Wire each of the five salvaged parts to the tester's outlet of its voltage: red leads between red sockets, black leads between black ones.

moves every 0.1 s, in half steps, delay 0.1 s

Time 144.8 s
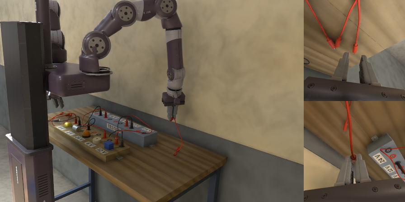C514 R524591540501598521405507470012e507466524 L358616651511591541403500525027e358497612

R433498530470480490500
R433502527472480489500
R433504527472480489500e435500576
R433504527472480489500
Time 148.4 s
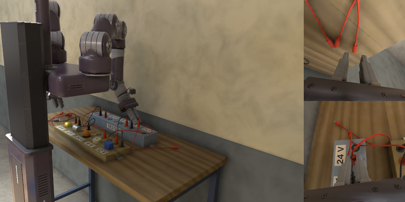C514 R488607554552576461440500420012e458493575 L358617651511591541403500525027e358497612

R499508499
hold
hold
hold
R500506497 L501514504507496499494
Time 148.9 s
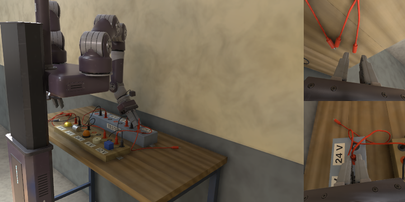C514 R488609554552576462441500420012e458496576 L358617651511591541403500525027e358497612

R500514497 L503528508514492497500
R500520497 L504536510518492496500
R500522497e503514503 L506536508518494496500e483550517
R500522497 L503532506516496499500
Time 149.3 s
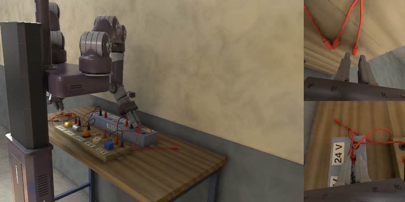C514 R488610554553575461441501420012e458498576 L358622653511587549402501521021e358504611

R501520496 L501526504513498499500
L504516501e489524511
R501514496 L503510497503500500479
R501510496 L503504497
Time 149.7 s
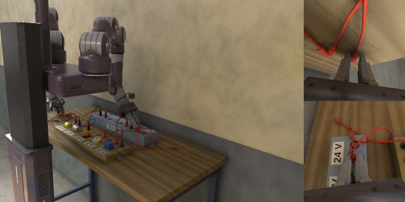C514 R488611554554575461441501419012e457499576 L358628654511582556402501519021e355512615

R501506496501500504500
R500504497
hold
hold
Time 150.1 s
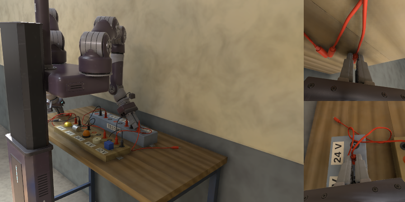C514 R488611554553575462441501419012e457499576 L358628654511581557402500519011e355512615

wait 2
R500502497501500501510 L503494497
R500500497 L503480497
R500498497e500498497 L500456500503498497500e494462506
R500496497 L499436499506498497500
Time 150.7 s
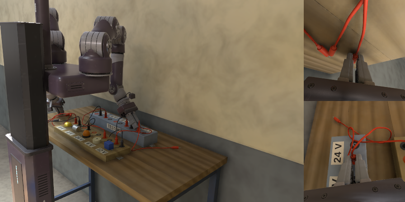C514 R488611554553576462441501419012e458499576 L359626654511582557402500519011e354508615

R494486503 L497418494510496493500
R486472508500500500514 L494406489511492489500
R479454513 L484400479514488483500
R477442514 L477404469516482479500
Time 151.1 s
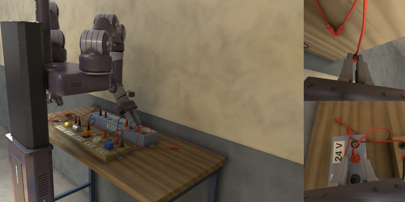C514 R487609555553576462441501419028e456496576 L358610653512578562401504515011e353496612

R487450507501502501500 L473410465517478475500
R503464497504506501500 L473414462517476475500
R516464490513514504500 L473416462517476475500
R524460487523522506500 L475416460518476476500
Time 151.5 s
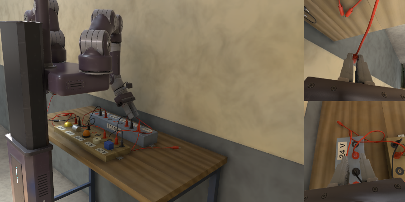C514 R484598557552577462439502420028e454485574 L352590646514568572402519501011e346482601

R533462482525524506500 L473416459518476476500
R537468477525524506500 L470416459521476476500
R542478475525526506500 L469414458523476477500
R547488470525526506500 L472408458524480479500
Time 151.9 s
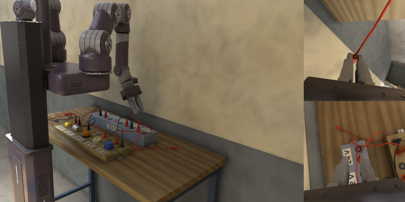C514 R491590553541586470425513435028e468470562 L345570636510553584409539486011e340469584

R550494470525524506500 L480398466523494480500
R550496470525524506500 L487392476521508482500e518442453
R550496470525524506500 L497390489518522487500
R548496469525524506500 L507388499516532496500
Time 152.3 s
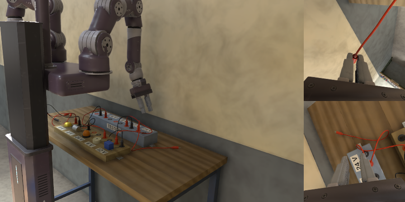C514 R502589547531593481414520454028e480466548 L341549629515539591416553491011e344457574

R550496470525524506500 L511390503510538501500
R550496470524526507500 L513396501506538506500
R548498469524526507500 L514408503501538510500e537448503
R548502469525524506500 L514422503499538513500
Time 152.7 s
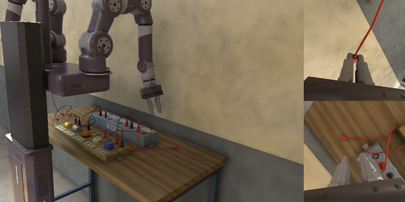C514 R512588541524597494406521475028e488465533 L344526630537535586415551516011e354443574

R548510469524524504500 L513434501497536514500
R548520469524524504500 L510440501494534514500
R548530469525524506500 L510438501491534517500
R548536469525524506500 L513438501489532517500
